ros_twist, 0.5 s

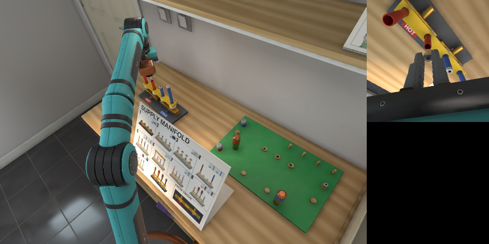R 611 609 193, 0 0 -100, 89 -45 0, 14. Base. Camera 269 -177 833, 32 54 -78, 76 -64 -13

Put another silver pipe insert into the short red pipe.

twist: {linear: {x: 0.001, y: 0.002, z: -0.029}, angular: {x: 0.01, y: 0.02, z: 0.00}}
gripper: {position: 0.008}
cmd_vel: {linear: {x: 0.000, y: 0.000}, angular: {z: 0.000}}
